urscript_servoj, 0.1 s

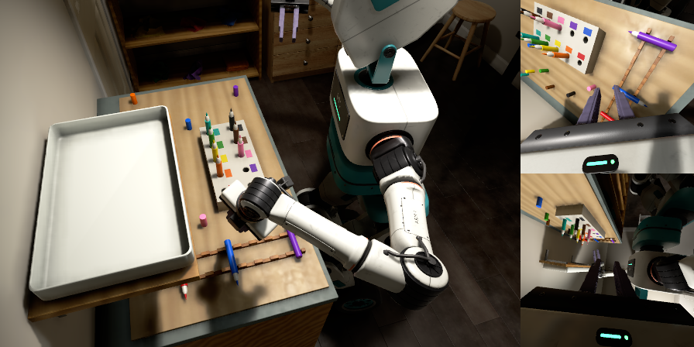R joints 118 111 -88 108 -22 97 119, 260 -335 270, 12 92 -37, -99 13 0, 31. L joints 138 75 -122 110 -62 77 -103, 436 297 145, 21 -38 -90, -66 62 -41, 31. Torso joints 235. Base. Camera 403 792 929, -3 -64 -77, -100 4 0
servoj([2.0597, 1.9303, -1.5377, 1.8834, -0.3834, 1.6961, 2.0828]) # right
rq_move(194) # right
servoj([2.4036, 1.3106, -2.1363, 1.9125, -1.0883, 1.3449, -1.7972]) # left
rq_move(192) # left
set_torso([0.235])
set_base([0.000, 0.000, 0.0000])

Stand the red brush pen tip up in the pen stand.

servoj([2.3718, 1.3587, -2.1455, 1.8746, -1.0528, 1.3203, -1.7400]) # left
